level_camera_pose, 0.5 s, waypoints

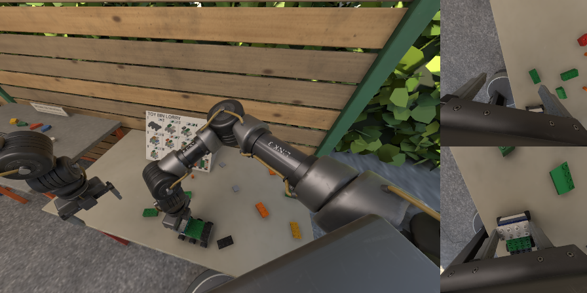R -149 616 212, 0 100 0, 27 0 96, 63. L -419 517 219, 0 100 0, 63 0 78, 110. Base. Camera 708, 0 70 72, 100 0 0
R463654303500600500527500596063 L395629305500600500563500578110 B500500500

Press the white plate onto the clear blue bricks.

R463655303500600500526500596051 L396629305
